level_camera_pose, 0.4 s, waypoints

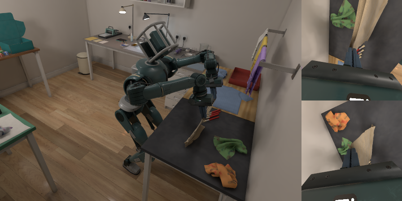R 321 573 721, 33 93 -15, -80 36 48, 2. L 435 575 916, 29 93 -21, -80 36 48, 2. Base. Camera 1592, 4 57 82, 100 -6 0
R580643430533593485420536548002 L609644479529593479420536548002 B500500500

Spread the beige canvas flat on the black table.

R586628427540589481423545546000 L615629475537590475423544546000
